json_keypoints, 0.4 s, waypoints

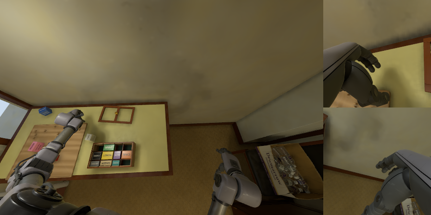R 350 -271 1103, 0 0 -100, 100 0 0, 96, tips 15 -12 123, 26 105 124, 5 106 125, -16 106 122, -40 102 103. L 327 742 963, 0 0 -100, -59 -81 0, 56, tips 15 -12 124, 24 -83 126, 5 -82 126, -11 -40 66, -27 -38 59. Base. Camera 221 21 1783, 44 16 -88, 34 -94 0
{"right": {"points": [350.2, -271.1, 1223.1, 292.0, -271.1, 1103.1, 408.0, -271.0, 1103.0], "thumb": [15.0, -12.0, 123.1], "index": [25.9, 105.4, 124.4], "middle": [5.0, 106.2, 125.3], "ring": [-16.1, 106.2, 121.7], "little": [-39.7, 102.0, 103.2]}, "left": {"points": [327.4, 742.8, 1082.7, 304.8, 712.0, 962.8, 349.5, 773.0, 962.5], "thumb": [14.7, -11.7, 124.2], "index": [23.7, -82.7, 125.5], "middle": [5.0, -82.1, 125.6], "ring": [-11.3, -40.0, 65.7], "little": [-27.0, -37.6, 59.4]}, "base": [0.0, 0.0, 0.000]}

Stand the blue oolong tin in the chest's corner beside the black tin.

{"right": {"points": [350.1, -269.9, 1222.8, 292.0, -269.9, 1102.9, 408.0, -270.1, 1102.7], "thumb": [15.0, -11.9, 123.1]}, "left": {"points": [327.4, 744.0, 1083.5, 304.7, 713.1, 963.7, 349.6, 774.3, 963.4], "thumb": [14.8, -11.5, 124.3], "index": [23.8, -82.0, 125.5], "middle": [5.0, -81.9, 125.6], "ring": [-11.6, -39.7, 66.4], "little": [-27.5, -38.0, 59.4]}, "base": [-8.6, 75.9, 0.000]}
